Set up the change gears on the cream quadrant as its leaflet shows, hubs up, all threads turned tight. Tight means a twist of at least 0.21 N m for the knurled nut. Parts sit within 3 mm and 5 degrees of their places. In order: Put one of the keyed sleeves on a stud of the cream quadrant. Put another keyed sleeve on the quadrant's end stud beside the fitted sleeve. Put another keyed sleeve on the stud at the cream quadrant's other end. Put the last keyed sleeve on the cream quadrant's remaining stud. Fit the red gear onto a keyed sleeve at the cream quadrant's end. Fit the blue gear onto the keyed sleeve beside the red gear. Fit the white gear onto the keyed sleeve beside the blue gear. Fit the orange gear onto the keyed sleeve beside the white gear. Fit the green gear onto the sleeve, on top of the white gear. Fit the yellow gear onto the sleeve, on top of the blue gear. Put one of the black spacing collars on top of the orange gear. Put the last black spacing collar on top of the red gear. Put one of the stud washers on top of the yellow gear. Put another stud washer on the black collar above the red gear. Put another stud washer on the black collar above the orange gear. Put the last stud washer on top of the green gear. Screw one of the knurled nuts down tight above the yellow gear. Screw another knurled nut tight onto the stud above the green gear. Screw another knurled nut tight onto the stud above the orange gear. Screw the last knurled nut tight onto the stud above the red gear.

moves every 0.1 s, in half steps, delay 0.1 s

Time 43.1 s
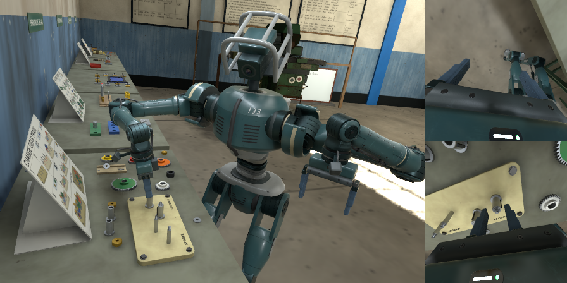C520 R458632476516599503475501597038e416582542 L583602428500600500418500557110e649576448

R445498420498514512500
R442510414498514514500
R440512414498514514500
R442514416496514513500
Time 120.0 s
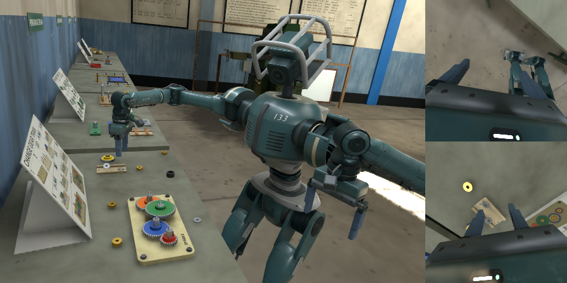C520 R415625539501600499488499401052e464574598 L578602406500600500439500579110e647576405

R442516582500506502500
R442526580500506502500
R444534578500506502500
R447540573
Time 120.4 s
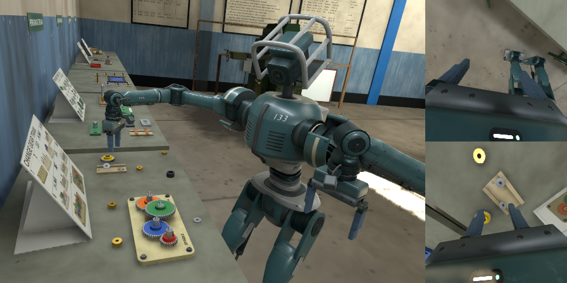C520 R403631557500600499483499401052e465575600 L578602406500600500439500579110e647576405

R450542569502502500500
R461536557502502500500
R472526539
R481516523
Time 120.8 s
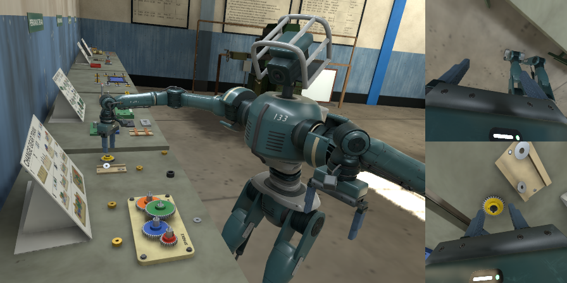C520 R394638569501600500482500402052e464577598 L578602406500600500439500579110e647576405

R491506509
hold
hold
hold
R500522498498502500500
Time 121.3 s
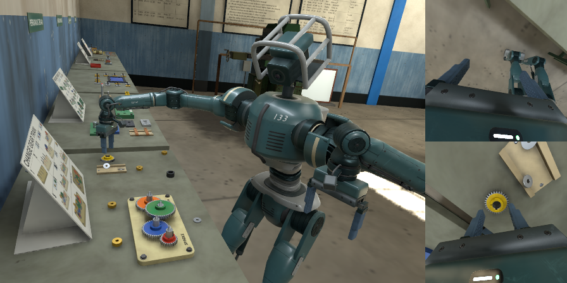C520 R393639571500600500482500402052e464577597 L578602406500600500439500579110e647576405

R498542498
R498544498
R500534498
R500518498
